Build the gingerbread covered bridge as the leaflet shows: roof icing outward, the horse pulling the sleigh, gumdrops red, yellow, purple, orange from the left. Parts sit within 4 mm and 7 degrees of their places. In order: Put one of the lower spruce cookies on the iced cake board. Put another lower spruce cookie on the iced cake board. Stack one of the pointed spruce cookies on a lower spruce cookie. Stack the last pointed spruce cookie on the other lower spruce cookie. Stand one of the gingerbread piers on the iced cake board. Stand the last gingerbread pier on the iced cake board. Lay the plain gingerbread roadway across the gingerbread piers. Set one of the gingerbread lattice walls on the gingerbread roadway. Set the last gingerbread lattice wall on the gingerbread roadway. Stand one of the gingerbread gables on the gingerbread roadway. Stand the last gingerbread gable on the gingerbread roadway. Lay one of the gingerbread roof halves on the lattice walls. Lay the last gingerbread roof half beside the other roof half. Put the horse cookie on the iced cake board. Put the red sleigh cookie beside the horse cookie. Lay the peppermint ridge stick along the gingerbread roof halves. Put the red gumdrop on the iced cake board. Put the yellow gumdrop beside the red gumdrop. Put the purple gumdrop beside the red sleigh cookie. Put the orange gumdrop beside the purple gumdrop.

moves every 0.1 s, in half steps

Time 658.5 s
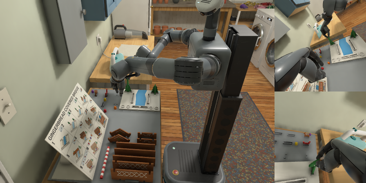C534 R480678556493596474416508554000t517537623i524554624m506545563r486543556e564627629 L472655478499600501536501407018t517471624i525436625m506436624r487460567e546579398

R502512501
R503512499
R503512499
R504512502
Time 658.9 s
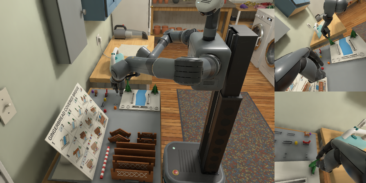C534 R480680556493596474416508554000t517537623i524554624m506545563r486543556e564628628 L472655478499600501536501407018t517471624i525436625m506436624r487460567e546579398

R504512502
R504512500
R503512499
R502512501
